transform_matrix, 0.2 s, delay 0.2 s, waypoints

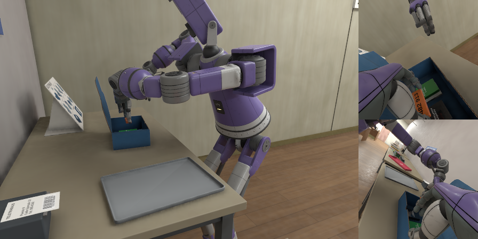R 197 -382 972, 22 26 -94, 60 72 35, 34, tips 15 22 124, 23 71 125, 6 71 125, -10 40 66. L 382 -251 921, -10 1 -99, 31 95 -2, 56, tips 15 -10 125, 24 -81 126, 6 -82 125, -10 -42 58. Base. Camera 832 754 1230, -57 -77 -29, -80 60 -1
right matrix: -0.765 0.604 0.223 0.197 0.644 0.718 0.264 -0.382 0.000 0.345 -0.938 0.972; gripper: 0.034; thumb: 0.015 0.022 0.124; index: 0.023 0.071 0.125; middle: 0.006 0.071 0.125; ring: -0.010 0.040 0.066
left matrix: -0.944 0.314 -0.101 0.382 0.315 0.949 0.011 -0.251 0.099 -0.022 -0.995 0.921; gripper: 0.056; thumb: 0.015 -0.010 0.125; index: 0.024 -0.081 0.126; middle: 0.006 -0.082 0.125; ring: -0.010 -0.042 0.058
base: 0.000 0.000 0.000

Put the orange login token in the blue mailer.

right matrix: -0.765 0.604 0.224 0.197 0.644 0.717 0.266 -0.381 0.000 0.348 -0.938 0.973; gripper: 0.033; middle: 0.006 0.070 0.125
left matrix: -0.945 0.311 -0.098 0.381 0.313 0.950 0.004 -0.251 0.095 -0.027 -0.995 0.854; gripper: 0.042; thumb: 0.016 -0.019 0.124; index: 0.024 -0.078 0.125; middle: 0.006 -0.078 0.125; ring: -0.010 -0.041 0.059
